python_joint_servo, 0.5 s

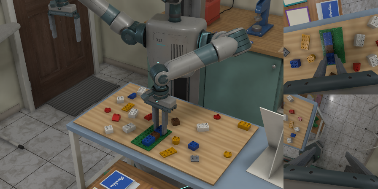R joints -5 126 31 105 -48 100 -150, 419 -432 271, 0 0 -100, 0 -100 0, 128. L joints 120 25 -123 87 -61 74 35, 661 156 36, 0 0 -100, -26 -97 0, 30. Torso joints 531. Base. Camera 1887 647 1009, -78 -36 -52, -41 91 -3
right.servo_j([-0.093, 2.199, 0.546, 1.825, -0.846, 1.752, -2.610])
right.gripper.move(0.128)
left.servo_j([2.095, 0.429, -2.144, 1.520, -1.062, 1.289, 0.619])
left.gripper.move(0.030)
torso.move(0.531)
base.move(0.000, 0.000, 0.000)

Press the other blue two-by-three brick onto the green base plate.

right.servo_j([-0.098, 2.202, 0.547, 1.820, -0.846, 1.751, -2.613])
left.servo_j([2.088, 0.425, -2.145, 1.519, -1.068, 1.285, 0.624])
left.gripper.move(0.050)
torso.move(0.530)
